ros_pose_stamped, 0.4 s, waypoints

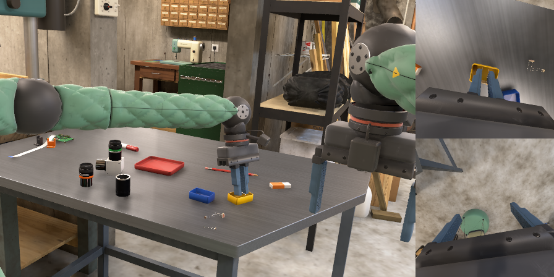R 692 -346 1030, 0 0 -100, 0 -100 0, 110. L 1053 29 851, -8 -24 -97, -95 30 1, 15. Camera 155 -450 1260, 80 54 -26, 57 -82 7
right_pose: {position: {x: 0.6921, y: -0.3457, z: 1.0301}, orientation: {x: -1.000, y: 0.000, z: 0.001, w: 0.000}}
right_gripper: {position: 0.1100}
left_pose: {position: {x: 1.0530, y: 0.0293, z: 0.8510}, orientation: {x: 0.585, y: -0.800, z: 0.074, w: 0.106}}
left_gripper: {position: 0.0145}

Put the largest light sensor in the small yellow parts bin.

right_pose: {position: {x: 0.6920, y: -0.3459, z: 1.0302}, orientation: {x: -1.000, y: -0.001, z: 0.001, w: 0.001}}
left_pose: {position: {x: 1.0524, y: 0.0262, z: 0.8402}, orientation: {x: 0.590, y: -0.806, z: 0.023, w: 0.036}}
left_gripper: {position: 0.0140}
